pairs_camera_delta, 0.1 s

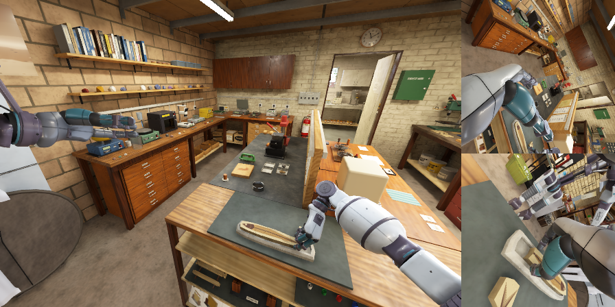R 292 382 733, -44 73 53, -42 35 -84, 25, tips 22 26 153, 22 89 154, 9 56 80. L -272 -74 449, 88 -5 47, 47 -1 -88, 119, tips 21 14 152, 30 -130 154, 6 -130 154. Camera 700, 0 -92 -39

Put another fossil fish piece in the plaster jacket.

R: position x=+1 y=-19 z=-7 rotation rx=+0.0 ry=+1.4 rz=+0.6 grip=+3 thumb thumb_x=+0 thumb_y=-2 thumb_z=+0 index index_x=+0 index_y=+3 index_z=+0 middle middle_x=+0 middle_y=+0 middle_z=+1 | L: position x=+0 y=+0 z=-1
